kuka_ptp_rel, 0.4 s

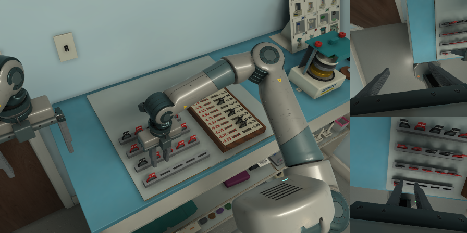R joints 116 17 -102 111 -68 79 -90, 487 -4 95, 0 -1 -100, -1 -100 1, 36. L joints 151 45 -122 97 -49 101 -136, 502 320 327, 0 0 -100, 0 -100 0, 128. Torso joints 618. Base. Camera 21 271 917, 55 -38 -74, -52 -85 5

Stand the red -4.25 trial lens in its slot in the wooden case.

R: PTP_REL {A1 -0.40, A2 -3.26, A3 0.73, A4 -1.07, A5 -0.05, A6 -0.38, A7 2.29}
L: PTP_REL {A1 -0.01, A2 -0.08, A3 0.01, A4 -0.01, A5 0.03, A6 -0.02, A7 0.04}
